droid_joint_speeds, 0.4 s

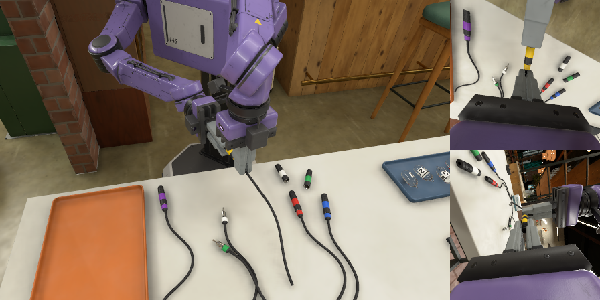R joints 74 -15 91 73 -24 33 -9, 482 368 90, 52 86 0, 0 0 100, 13. L joints 150 1 -29 85 37 -80 49, 517 431 96, 1 0 -100, -85 52 -1, 4. Torso joints 603. Camera 898 625 524, -63 -39 -67, -54 84 1

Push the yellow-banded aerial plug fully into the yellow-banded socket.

[0.00, 0.00, 0.00, 0.00, 0.01, 0.00, 0.00, 0.66, 0.00, 0.00, 0.00, 0.00, 0.00, 0.00, 0.00, 1.00, 0.000]
